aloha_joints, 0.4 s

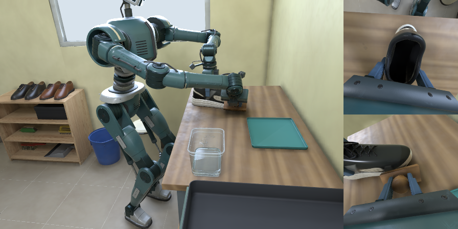R joints 72 12 -84 49 -60 66 -76, 560 30 52, -15 69 -71, 98 17 -5, 37. L joints 78 32 -88 108 -101 90 -96, 410 92 75, 0 1 -100, -15 99 1, 69. Torso joints 373. Base. Camera 853 -1054 517, -46 78 -42, 87 48 -7
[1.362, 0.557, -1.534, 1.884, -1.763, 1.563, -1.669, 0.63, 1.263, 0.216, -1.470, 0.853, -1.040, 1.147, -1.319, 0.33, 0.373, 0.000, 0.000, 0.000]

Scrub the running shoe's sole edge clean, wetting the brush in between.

[1.359, 0.561, -1.537, 1.888, -1.759, 1.558, -1.718, 0.55, 1.243, 0.449, -1.543, 1.319, -1.086, 0.954, -1.136, 0.00, 0.373, 0.000, 0.000, 0.000]
